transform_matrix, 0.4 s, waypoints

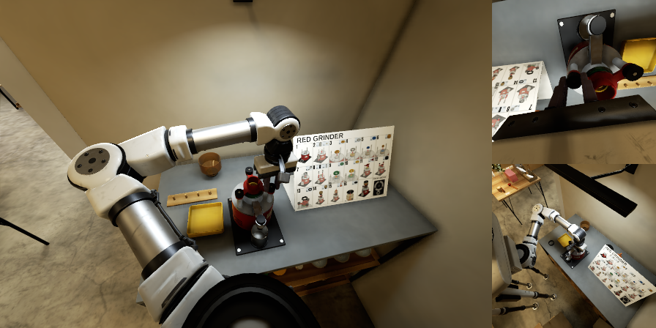R 607 -53 197, -1 0 -100, -35 94 0, 25. Base. Head 4 44. Camera 252 6 629, 72 5 -69, 6 -100 0
matrix: -0.936 -0.351 -0.005 0.607 -0.351 0.936 0.002 -0.053 0.004 0.004 -1.000 0.197; gripper: 0.025
base: 0.000 0.000 0.000
head: 0.065 0.761

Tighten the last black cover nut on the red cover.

matrix: -0.858 0.514 -0.004 0.607 0.514 0.858 -0.004 -0.053 0.002 -0.005 -1.000 0.198; gripper: 0.022
base: 0.001 0.000 0.000
head: 0.051 0.763
